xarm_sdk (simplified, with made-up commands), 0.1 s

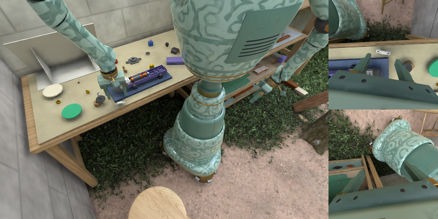R -23 -343 643, 11 44 -89, -53 78 32, 110. L 95 455 842, 0 0 -100, 6 100 0, 68. Base. Camera -512 427 1408, 60 -21 -77, -34 -94 -1
right.set_servo_cartesian([-22.8, -343.2, 643.5, 160.0, 19.0, -152.4])
right.set_gripper_position(850)
left.set_servo_cartesian([95.4, 455.4, 842.0, -179.8, 0.2, 176.4])
left.set_gripper_position(524)
base.move(0.0, 0.0, 0.0)

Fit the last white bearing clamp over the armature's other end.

right.set_servo_cartesian([-22.8, -343.2, 643.4, 160.0, 19.0, -152.4])
left.set_servo_cartesian([94.9, 455.5, 833.9, -179.9, 0.1, 176.3])
